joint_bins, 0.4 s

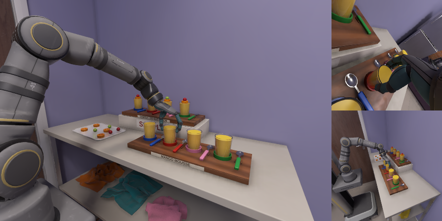R joints -22 19 -29 96 -31 58 86, 508 -111 82, 0 0 -100, 26 -97 0, 48, tips 13 10 105, 20 70 105, 6 70 105. Torso joints 440. Base. Camera -1 -400 283, 84 50 -21, 52 -86 0

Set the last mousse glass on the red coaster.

129 129 128 126 129 130 126 170 128 122 128 128 132 128 128 132 128 128 128 128 128
